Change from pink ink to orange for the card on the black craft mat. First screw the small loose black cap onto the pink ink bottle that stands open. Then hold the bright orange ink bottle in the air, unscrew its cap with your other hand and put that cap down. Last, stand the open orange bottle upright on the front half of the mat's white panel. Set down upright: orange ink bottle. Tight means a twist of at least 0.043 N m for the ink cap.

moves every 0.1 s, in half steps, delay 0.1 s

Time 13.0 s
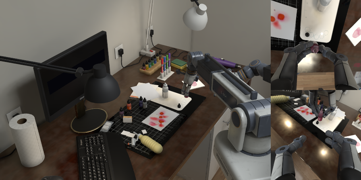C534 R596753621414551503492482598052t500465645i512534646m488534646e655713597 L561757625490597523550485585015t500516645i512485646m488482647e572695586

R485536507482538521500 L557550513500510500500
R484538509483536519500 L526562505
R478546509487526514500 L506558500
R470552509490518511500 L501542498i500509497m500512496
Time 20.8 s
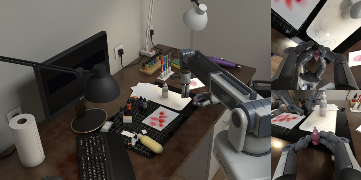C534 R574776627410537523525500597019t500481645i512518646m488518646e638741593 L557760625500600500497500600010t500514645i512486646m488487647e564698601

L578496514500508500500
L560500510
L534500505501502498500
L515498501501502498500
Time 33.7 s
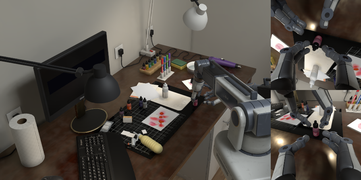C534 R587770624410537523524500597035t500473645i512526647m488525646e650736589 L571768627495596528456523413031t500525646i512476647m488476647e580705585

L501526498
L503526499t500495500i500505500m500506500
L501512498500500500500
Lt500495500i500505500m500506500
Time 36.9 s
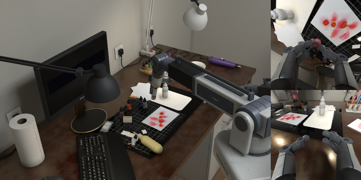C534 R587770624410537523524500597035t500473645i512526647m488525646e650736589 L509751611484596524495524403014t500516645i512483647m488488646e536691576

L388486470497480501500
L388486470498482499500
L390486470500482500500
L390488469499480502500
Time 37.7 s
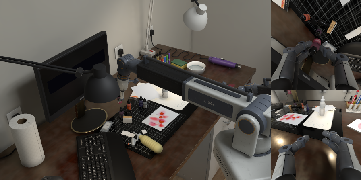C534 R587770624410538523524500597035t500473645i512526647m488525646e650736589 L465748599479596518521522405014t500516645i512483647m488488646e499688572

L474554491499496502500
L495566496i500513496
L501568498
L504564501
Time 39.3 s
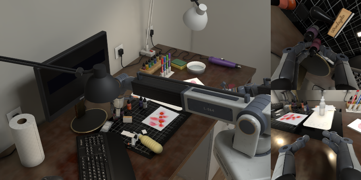C534 R587770624410538523524500597035t500473645i512526647m488525646e650736589 L460773598478596517523522405017t500518646i512481647m488486647e493710572

L503488499t500504500i500496500m500496500
L503462499t500507500i500494500m500491500
L502434501t500503500i500499500m500494500
L503414503499502502500
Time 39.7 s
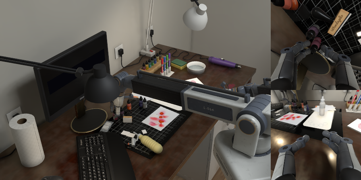C534 R587770624410538523524500597035t500473645i512526647m488525646e650736589 L460769598478596517523522405028t500523646i512476647m488480647e493708572

L510412508499510502500t500499500
L522438522496526505500
L534472537493542508500
L543494548490556509500
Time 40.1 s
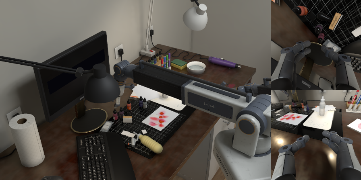C534 R587770624410537523524500597035t500473645i512526647m488525646e650736589 L462755601478596518511521403028t500523646i512478647m488478647e495695573

L547500554490562511500
L549500555492562512500
L546500552492558512500
L538500543492552510500
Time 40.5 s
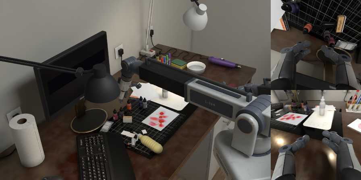C534 R587770624410538523524500597035t500473645i512526647m488525646e650736589 L471756612479595521469514406028t500523646i512478647m488478647e502695581

L532500536494542506500
L524498527496532505500
L519496519499522504500
L511496510499512502500
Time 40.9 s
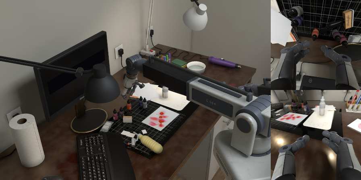C534 R587770624410538523524500597035t500473645i512526647m488525646e650736589 L477756619480595522444508417028t500523646i512478647m488478647e506696587

hold
hold
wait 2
L499516496
L499536496501498503500
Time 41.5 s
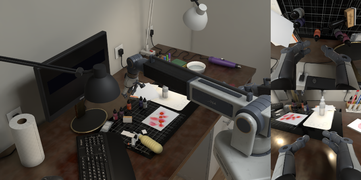C534 R587770624410538523524500597035t500473645i512526647m488525646e650736589 L478756620481595523441507419028t500523646i512478647m488478647e507696588

L499546496
L501542498
L501534498
L501526498
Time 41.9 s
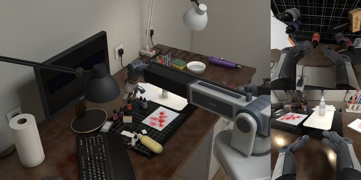C534 R587770624410538523524500597035t500473645i512526647m488525646e650736589 L478766620479595523442507419028t500523646i512478647m488478647e508703587

L501514498
hold
hold
Lt500495500i500505500m500504500
Li500506500m500505500
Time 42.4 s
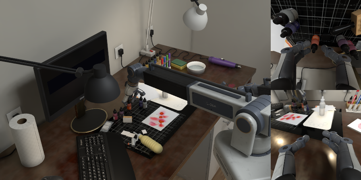C534 R587770624410538523524500597035t500473645i512526647m488525646e650736589 L477769620479595523442507419028t500523646i512478647m488478647e507706587

Lt500494500i500506500m500505500
Lt500494500i500506500m500505500
Lt500495500i500506500m500505500
Lt500494500i500506500m500505500
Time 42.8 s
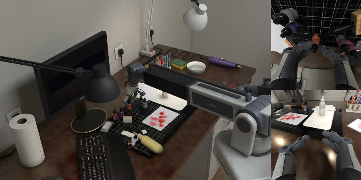C534 R587770624410538523524500597035t500473645i512526647m488525646e650736589 L477769620479595523442507419015t500516646i512484647m488484647e507706587

Lt500498499i500502499m500501499
Lt500494497i500505498m500504498
Lt500490495i500508496m500507497
Lt500489495i500509496m500508497
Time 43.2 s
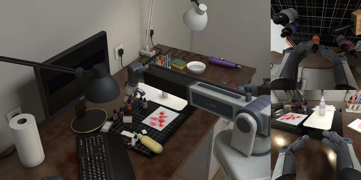C534 R587770624410538523524500597035t500473645i512526647m488525646e650736589 L477769620479595523442507419011t500515646i512487647m488485647e507706587

Lm500509497
Lt500490496
hold
hold
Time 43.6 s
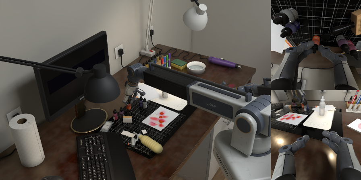C534 R587770624410538523524500597035t500473645i512526647m488525646e650736589 L477769620479595523442507419009t500513645i512487647m488486646e507706587

L503482499
L503466499
L503436499
L505412498500502500500
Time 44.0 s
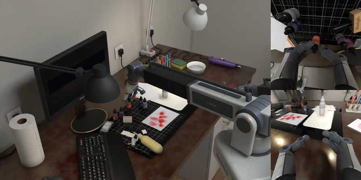C534 R587770624410538523524500597035t500473645i512526647m488525646e650736589 L478765620479595523442507419009t500513645i512488647m488486646e508704587

L520400498500512500500
L540408501500524500500
L566440504500538500500
L583474505500550500500
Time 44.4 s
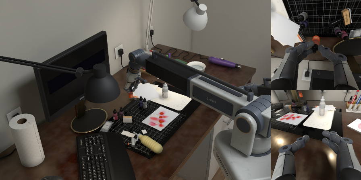C534 R587770624410537523524500597035t500473645i512526647m488525646e650736589 L483747620482595525434507426009t500513645i512488646m488486646e510689586

L591496506500556500500
L589498505501558498500
L589498505501558498500
L587498505500558500500
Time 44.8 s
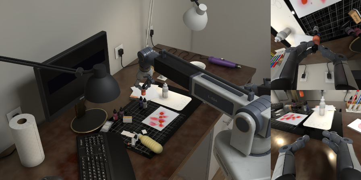C534 R587770624410538523524500597035t500473645i512526647m488525646e650736589 L501746622493595530410507456009t500513645i512488646m488486646e520687584

L587500505500556500500
L587498507500556500500
L587498507501556498500
L587498507501558498500
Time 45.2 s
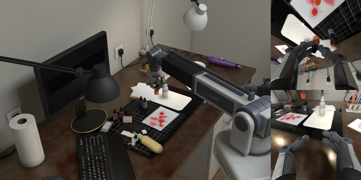C534 R587770624410538523524500597035t500473645i512526647m488525646e650736589 L518746623505595530400507494009t500513645i512488646m488486646e529687584

L589500505500558500500
R501494498 L591500506500558500500
R501484498 L595504507500554500500
R498474499 L599510509501552498500
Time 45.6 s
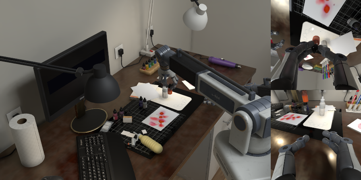C534 R587770624410538523524500597035t500473645i512526647m488525646e650736589 L536747624517595526406507534009t500513645i512488646m488486646e538687587

R498468499 L599518509500548500500
R498468499 L595524507500544500500
R498466499 L593526507500540500500
R498466499 L588526507500536500500
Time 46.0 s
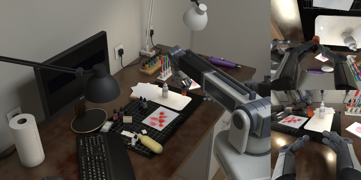C534 R586764624410538523524500597035t500473645i512526647m488525646e649732589 L556751626524595519422507562009t500513645i512488646m488486646e551691591

R498468499 L575522505500528500500
R498472499 L554518504501522498500
R498480499 L529508502501512498500
R499490497
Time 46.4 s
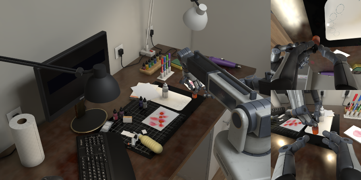C534 R586759624410538523524500597035t500473645i512526647m488525646e649727589 L569756627528595514435507576009t500513645i512488646m488486646e561695595

hold
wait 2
R482506504
R461512508500502500500
R452516511
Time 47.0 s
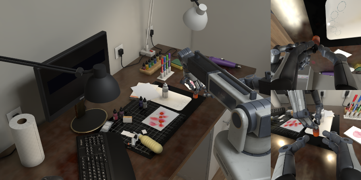C534 R585759624410537523524500597035t500473645i512526647m488525646e648726589 L570756628528595514435508576009t500513645i512488646m488486646e562695595

R457514508
R466512507
R475510506
R487504502
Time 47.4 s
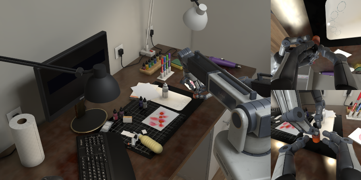C534 R576762627410538523525500597035t500473645i512526647m488525646e640730592 L570756628528595514435508576009t500513645i512488646m488486646e562695595

hold
R501496498
Rt500504500i500496500m500496500
Rt500505500i500495500m500495500
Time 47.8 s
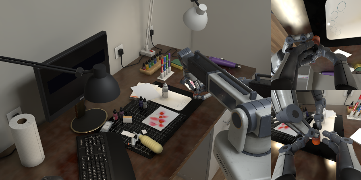C534 R574763627410538523525500597035t500473645i512526647m488525646e639730592 L570756628528595514435508576009t500513645i512488646m488486646e562695595

Ri500495500
Rt500505500i500495500m500495500
Rt500504500i500495500m500495500
Rt500504500i500495500m500495500
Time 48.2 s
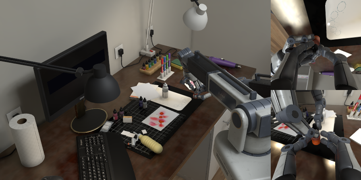C534 R574763627410538523525500597023t500479645i512519647m488519647e639730592 L570756628528595514435508576009t500513645i512488646m488486646e562695595

Rt500499500i500495500m500499500
Rt500504499i500497499m500497499
Rt500513495i500491496m500491496
Rt500521491i500486494m500485494
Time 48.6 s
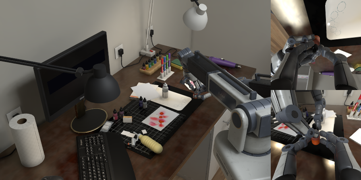C534 R574763627410538523525500597020t500480646i512517647m488518647e639730592 L570756628528595514435508576009t500513645i512488646m488486646e562695595

Rt500521491i500485494m500484494
Rt500521491i500484494
hold
Rt500520491
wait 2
L503498499499502502500t500495498i500504499m500505498
L503498499499504504500t500500499i500501500m500501500
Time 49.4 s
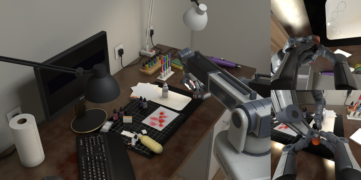C534 R574763627410538523525500597018t500482645i512517646m488517646e639730592 L570756628528595514435508576009t500513645i512488646m488486646e562695595

R501496498 L503496499498504506500t500502500i500498500m500498500
L501496498498504506500t500502500i500497500m500497500
L503496499497508509500t500503500i500496500m500496500
L504496499495514515500t500505500i500494500m500494500
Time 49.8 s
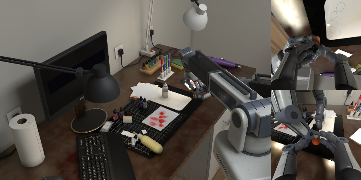C534 R574763627410538523525500597018t500482645i512517646m488517646e639730592 L570756628525596512437507577014t500516645i512486647m488484647e563695596

L506494502495518521500t500505500m500496500
L504494501494520523500m500498500
L504494501492520525500
L504494499492520523500
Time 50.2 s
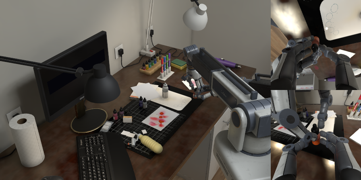C534 R574763627410538523525500597018t500482645i512517646m488517646e639730592 L570756628514599507446502584024t500521645i512480647m488479647e569693600

L504494499494516517500
L504496499495512513500
hold
hold
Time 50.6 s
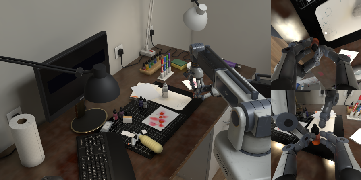C534 R574763627410538523525500597018t500482645i512517646m488517646e639730592 L571755628502600501455500590024t500521645i512480647m488479647e576692603

hold
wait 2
L501498498501500503500
L501500498501502504500t500497500i500505500m500504500
Lt500496500i500506500m500505500
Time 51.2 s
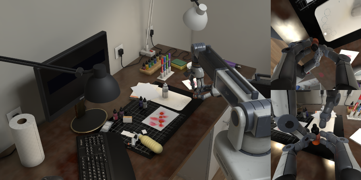C534 R574763627410538523525500597018t500482645i512517646m488517646e639730592 L571755628500600501456499590024t500521645i512480647m488479647e577692603

Lt500496500m500505500
Lt500496500i500506500m500505500
Lt500496501i500506500m500505500
Lt500496501i500501500m500505500
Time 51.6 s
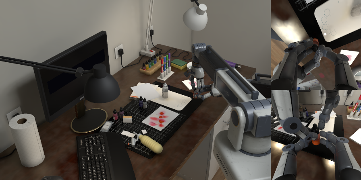C534 R574763627410538523525500597018t500482645i512517646m488517646e639730592 L571756628499600501457499590014t500516645i512486647m488485647e577692603

Lt500499500i500502499m500501500
Lt500494497i500507497m500505498
Lt500490495i500512496m500509496
Lt500490495i500511496
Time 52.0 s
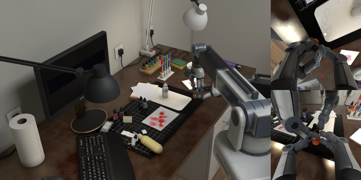C534 R574763627410538523525500597018t500482645i512517646m488517646e639730592 L571756628499600501457499590011t500514645i512487647m488486647e577692603

L501496498500498500500t500490496i500511496m500509497
L501496498500490500500t500490496
L501496498500476500500
L501496498503440499500
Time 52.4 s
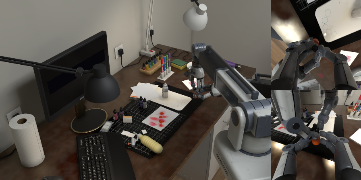C534 R574763627410538523525500597018t500482645i512517646m488517646e639730592 L571756628499600500453499588009t500514645i512488647m488487647e577692603

L499496497503406499500
L499496496503386499500
Rt500519492i500483493m500483494 L499496496501382498500
L499496496501382498500t500489495i500507497m500510496
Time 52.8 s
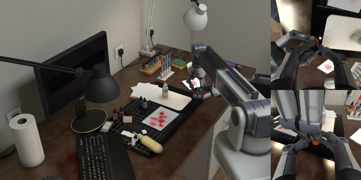C534 R574763627410538523525500597018t500483644i512517647m488518647e639730592 L571755628499600501410499543008t500514645i512490646m488487647e577692603

L499496496501382498500t500488495i500508497
L501496496501382498500t500487494i500510496m500512495
L501496496501382498500t500485494i500511496m500513495
L501496496501382498500t500485493i500511495m500513494
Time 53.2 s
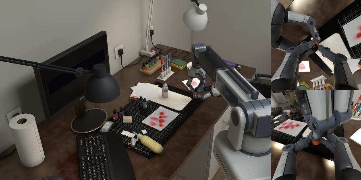C534 R574763627410538523525500597018t500482644i512517647m488517647e638730592 L571755627500600501407500464008t500514645i512489647m488487647e577692602

L501496496502380501500
L503496497502380501500
L503496497501382498500
L503496499501382498500
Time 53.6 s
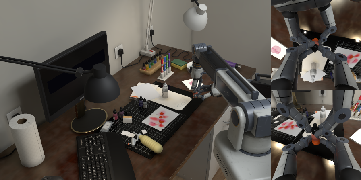C534 R574763627410538523525500597018t500482645i512517647m488517647e638730592 L571755627499600501463500407008t500513645i512489646m488487646e578692602

L503496499501382498500
L503496499503382499500
L503496499503382499500
L503496499501382498500
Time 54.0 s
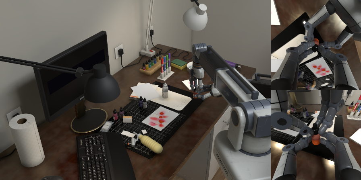C534 R574763627410538523525500597018t500482645i512517647m488517647e638730592 L571755627499600501543501410008t500513645i512489646m488487646e578692602

L503496499501382498500
L503496499501382498500
L502496501502382501500
L502496501501382498500
